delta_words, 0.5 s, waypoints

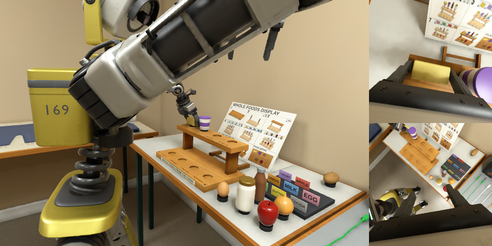R 157 -36 587, 3 87 50, 100 0 -6, 76. L 57 281 1188, 43 86 27, 53 0 -85, 91. Base. Camera 462, 1 24 97, 100 -3 0

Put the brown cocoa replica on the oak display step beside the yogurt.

L left 29 up 36 near 20 tipaway 0 B500500500
